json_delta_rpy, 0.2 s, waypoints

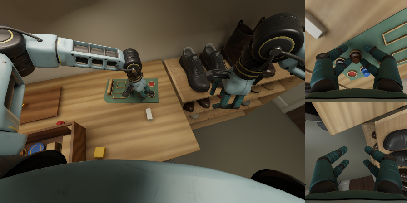R 354 -211 996, 0 0 -100, 100 0 0, 38, tips 18 -27 131, 19 27 131, -19 27 131, -19 -26 131. L 456 103 837, 4 -2 -100, 42 91 0, 36, tips 19 26 131, 19 -26 131, -19 -18 128, -19 17 128. Base. Camera 120 5 1353, 50 4 -87, 8 -100 0

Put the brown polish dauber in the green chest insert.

{"right": {"position": {"x": -0.1, "y": 0.0, "z": 0.0}, "thumb": {"thumb_x": 0.0, "thumb_y": -0.5, "thumb_z": 0.0}, "index": {"index_x": 0.0, "index_y": -0.3, "index_z": 0.0}, "middle": {"middle_x": 0.0, "middle_y": 0.2, "middle_z": 0.0}, "ring": {"ring_x": 0.0, "ring_y": -0.2, "ring_z": 0.1}}, "left": {"position": {"x": -1.0, "y": -0.7, "z": 15.0}, "rotation": {"roll": 0.0, "pitch": 0.0, "yaw": -0.5}, "grip": 0.33, "thumb": {"thumb_x": 0.0, "thumb_y": -0.1, "thumb_z": -0.1}, "index": {"index_x": 0.0, "index_y": -0.6, "index_z": -0.1}, "middle": {"middle_x": 0.0, "middle_y": -6.6, "middle_z": 2.0}, "ring": {"ring_x": 0.0, "ring_y": 7.5, "ring_z": 2.5}}, "base": {"forward": 0.0, "left": 0.2, "turn_left": 0.0}}
